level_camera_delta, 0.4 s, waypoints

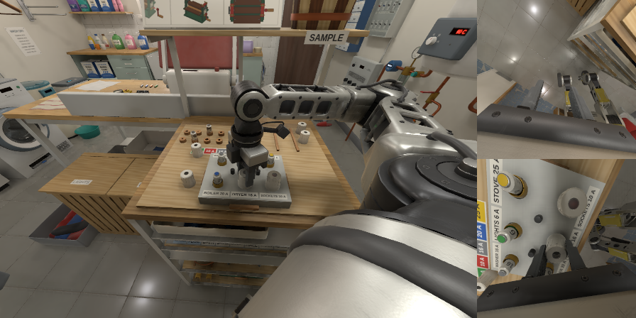R 18 324 295, 0 100 0, 44 0 -90, 36. L -354 262 40, 0 100 0, 93 0 37, 50. Base. Head -40 41. Camera 405, 0 66 75, 100 0 0

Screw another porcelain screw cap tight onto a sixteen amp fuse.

R500500500500500500512 L500500500500500500500 B500500500
